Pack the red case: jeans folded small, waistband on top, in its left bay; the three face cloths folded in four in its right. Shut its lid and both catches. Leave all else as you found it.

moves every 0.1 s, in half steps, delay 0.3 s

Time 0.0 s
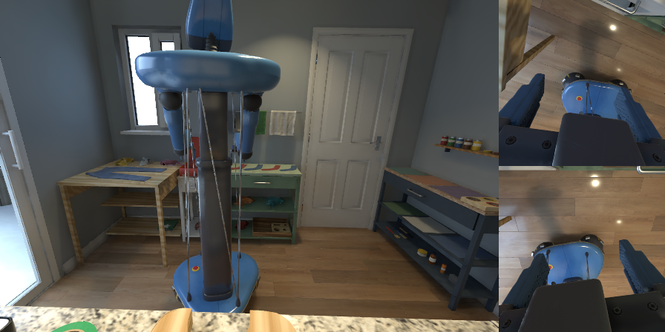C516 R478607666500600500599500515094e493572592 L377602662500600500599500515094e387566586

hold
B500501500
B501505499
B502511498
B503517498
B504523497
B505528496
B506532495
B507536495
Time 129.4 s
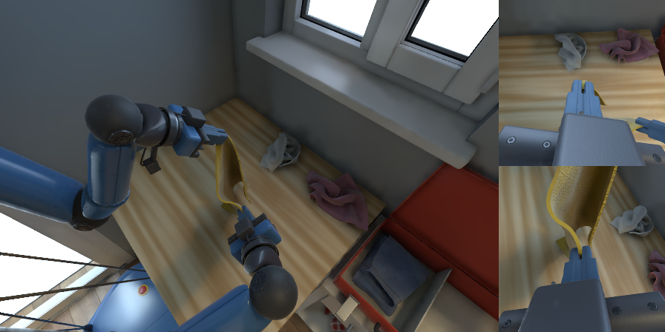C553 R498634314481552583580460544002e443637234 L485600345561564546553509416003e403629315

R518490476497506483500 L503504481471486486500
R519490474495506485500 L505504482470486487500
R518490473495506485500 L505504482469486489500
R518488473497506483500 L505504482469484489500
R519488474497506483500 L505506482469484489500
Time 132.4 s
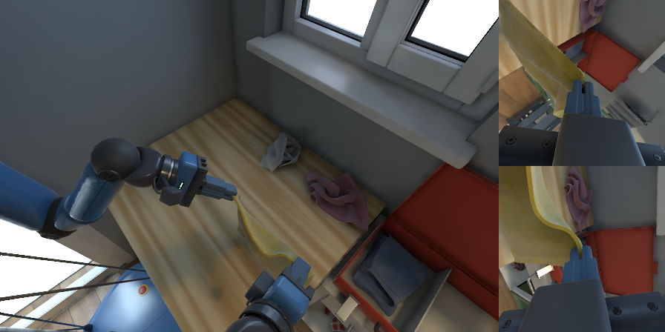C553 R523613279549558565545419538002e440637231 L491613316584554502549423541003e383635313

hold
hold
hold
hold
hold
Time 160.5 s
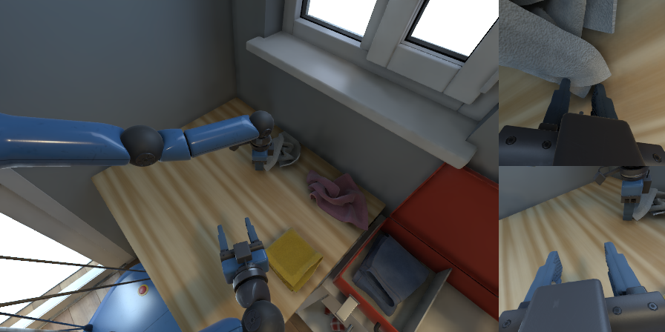C553 R490643311474531591596500528058e434650230 L507678383501599513494513401030e433611343

L454504472
L455504470
L462504475
L472504481
L484504487
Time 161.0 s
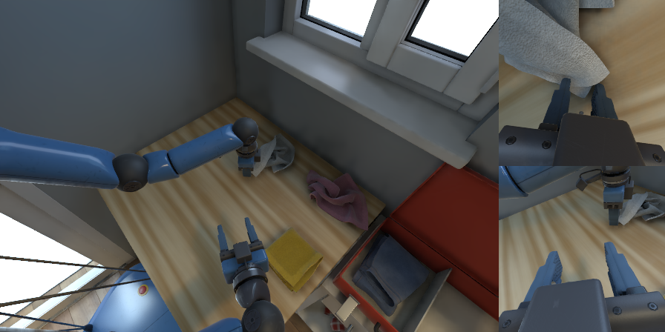C553 R490642311474531591596499528058e434650230 L497678377501599513494513401030e423624337

L493500493
L497488498
L498472499
L500454500498502499500
L499442497501502496510
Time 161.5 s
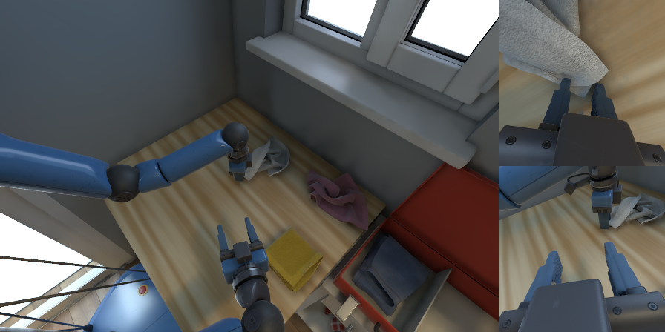C553 R490642311474531591596499528058e434650230 L491677373501599513494513401030e418630334

L495440489505500489500
L492444480508500484515
L489456476505502484500
L490470479503502488500
L494484487503500492500
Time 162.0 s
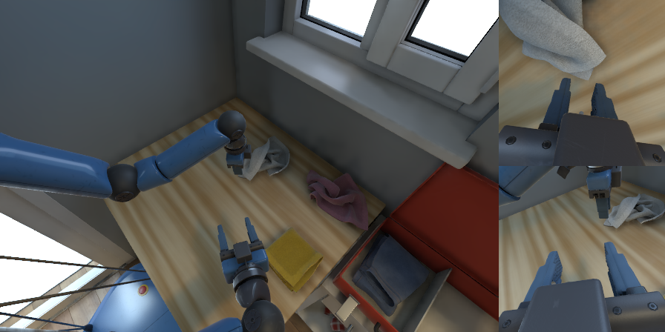C553 R490642311474531591596499528058e434650230 L490664371507599515494515401034e415632333

hold
L500500500
hold
L502500501499500502500
L513504502498502503500
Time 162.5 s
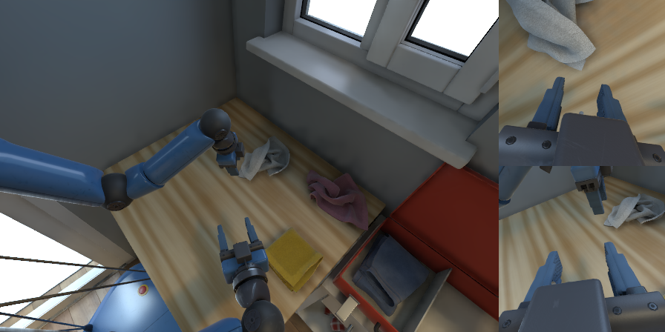C553 R490642311474531591596499528058e434650230 L488658367515597517495518402045e412634331

L528508504497502505500
L542514506495504508500
L546520506493504510497
L543524507493504510500
L534526506493506510500
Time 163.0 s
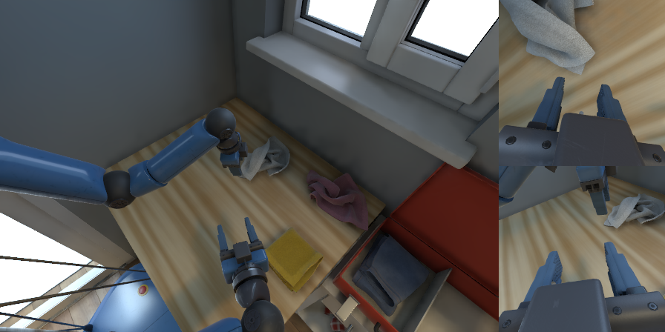C553 R490642311474531591596499528058e434650230 L493660368512598515493516402045e418630333

L521530504492506509500
L511532502492504509500
L504538501492502504500
L503542499493500500500
L498538499493500500500
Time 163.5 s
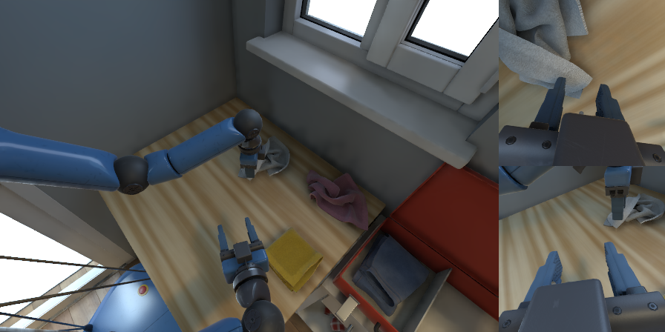C553 R490642311474531591596499528058e434650230 L502667370502600508487508401042e428620337

L497528501
L499516502497500501500
hold
hold
hold
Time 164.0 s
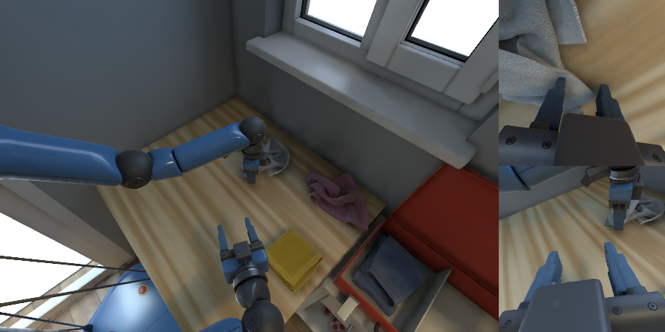C553 R490642311474531591596499528058e434649230 L502676370501600502487502401042e428619338

L497506501504500501500
L497506501510500499490
L498506503508500498490
L500506507506500499490
L501504510504500501500
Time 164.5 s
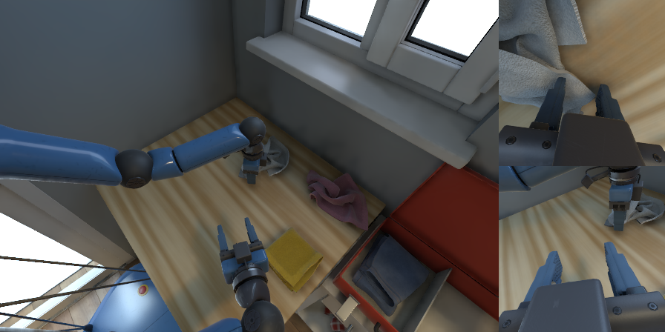C553 R490642311474531591596499528058e434650230 L502676370501600505487505401042e428620337

L499504509506500502490
L499504509510500499490
L500504507510500499490
L500502507507500500490
L499502509506500499490
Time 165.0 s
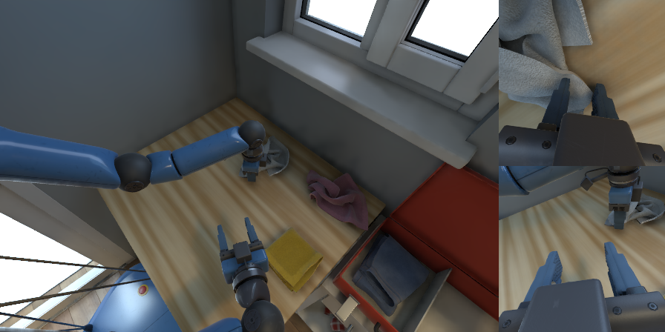C553 R490642311474531591596499528058e434650230 L502677372502599512487512402031e427621336

L500502507503500499490
L499502504500500500491
L497504501500500500493
L498504499500500500494
hold
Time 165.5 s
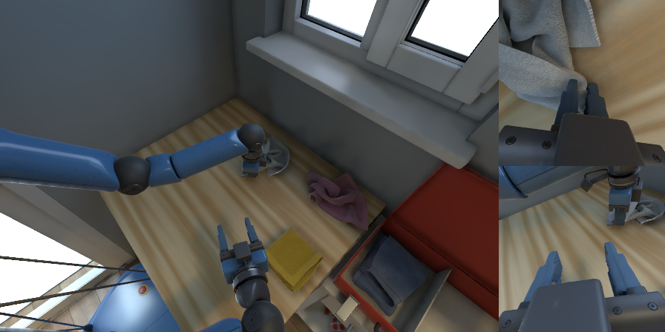C553 R490642311474531591596499528058e434650230 L503676374503598518487518403011e427622335

hold
hold
L497484498503500499500
L494460498508502496500
L491436496514506490500
L486418493519510489500
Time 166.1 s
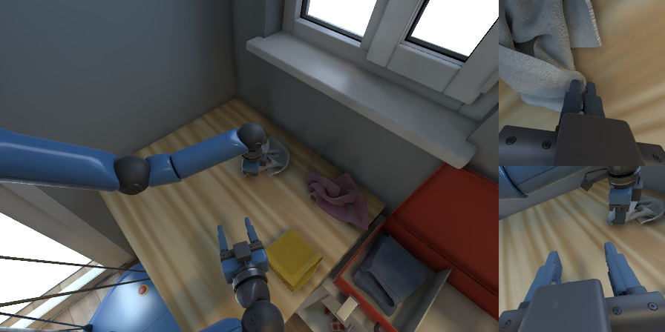C553 R490642311474531591596499528058e434650230 L503676374503598518487518403008e426622335

L478412490525510490500
L472414489530512491500
L467418485533512490500
L462420485533512490500
L464434486526510493500
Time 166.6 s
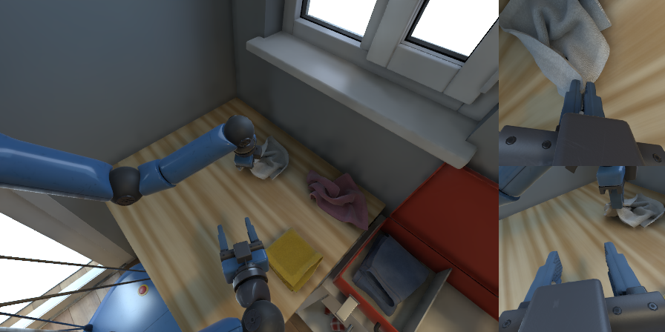C553 R490642311474531591596499528058e434650230 L499656372514593534482536408007e419630329

L472452489520508494500
L486474493
L494492498
L500500500502500501500
hold
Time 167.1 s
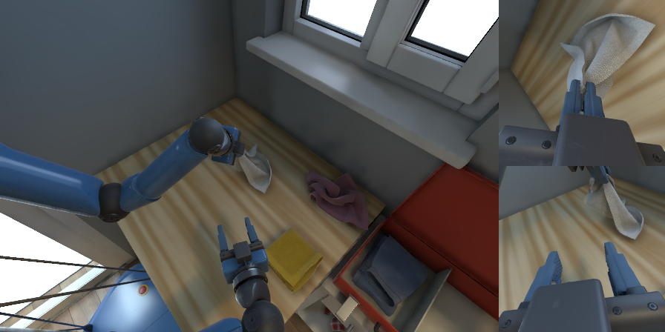C553 R490642311474531591596499528058e434650230 L490639368525581553478558421007e412636323

hold
hold
hold
hold
hold
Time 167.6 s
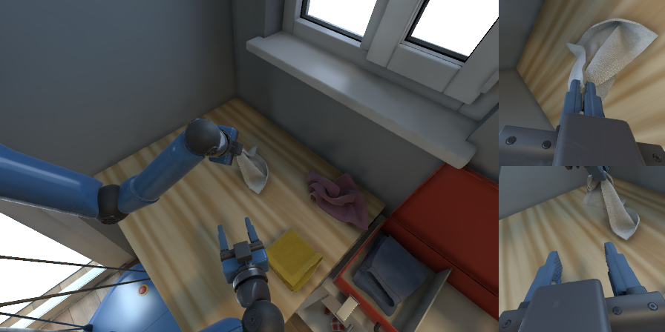C553 R490642311474531591596499528058e434650230 L490639368524581553478558422007e412636323

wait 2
L496480499508500498500
L494460498516502498500
L492440497523504498500
L491426496528504497500
L491420496531504496500
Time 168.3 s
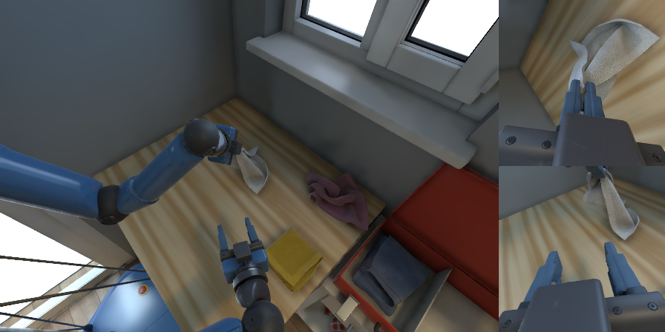C553 R490642311474531591596499528058e434650230 L489635368525578557478562425007e412636322

L491418499531502496500
L493418500528504494500
L493418500523506494500
L493420500522504493500
L494422501520504492500
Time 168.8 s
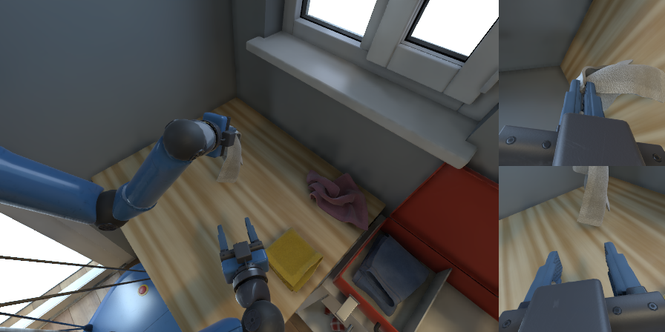C553 R490642311474531591596499528058e434650230 L487613368531560574478580445007e414635318

L494434501517504492500
L496452502513504494500
L499474502
L500492500503500499500
hold
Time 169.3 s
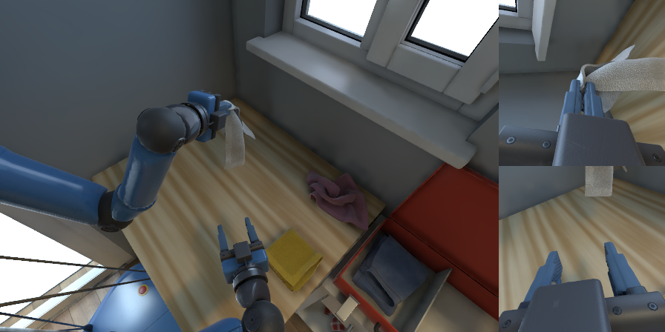C553 R490642311474531591596499528058e434650230 L485595368537545581481589459007e417633316

hold
hold
hold
hold
hold
